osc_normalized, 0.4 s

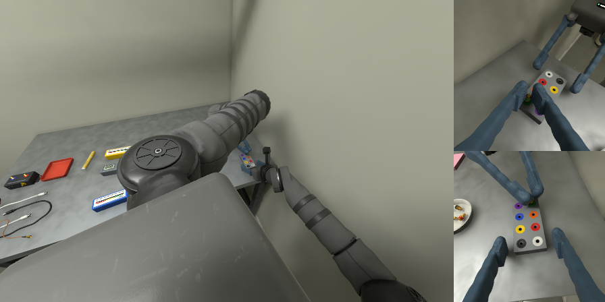R 391 411 24, 14 75 -65, 98 -18 0, 72. L 419 492 44, 28 -80 -53, -94 -34 3, 7. Camera 59 69 626, 33 59 -73, 87 -49 0

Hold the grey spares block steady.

[0.000, 0.000, 0.000, 0.000, 0.000, 0.000, 0.26, 0.000, 0.000, 0.000, 0.000, 0.000, 0.000, 0.92]
